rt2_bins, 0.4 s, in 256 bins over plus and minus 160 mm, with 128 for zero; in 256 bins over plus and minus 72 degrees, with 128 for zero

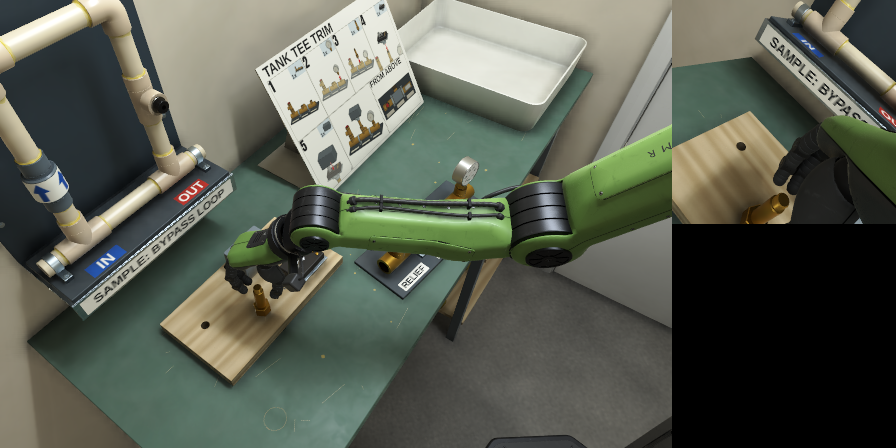R 636 -298 94, -1 0 -100, 93 -36 -1, 36, tips 15 21 124, 24 72 125, 6 73 125, -10 40 66. Base. Camera 519 141 773, -1 -64 -77, -100 4 -1

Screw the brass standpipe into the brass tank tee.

0 128 128 114 128 128 129 177 128 131 128 128 127 128 128 127 128 128 128 127 128 128 128
